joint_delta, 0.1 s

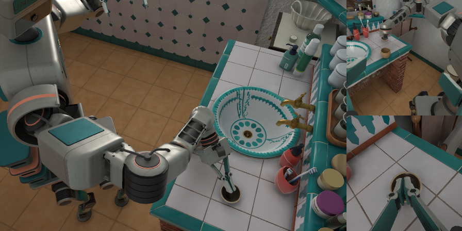R joints 117 57 -133 105 -163 116 92, 559 -595 55, 14 -75 -65, -98 -18 0, 1. L joints 65 39 -19 117 -91 98 -53, 430 110 366, -9 -92 -38, -99 12 -7, 144. Torso joints 238. Camera 251 -815 917, 22 55 -80, 93 -38 0

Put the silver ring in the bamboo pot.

R538493547541586531472499 L497501500501500499499500 T501
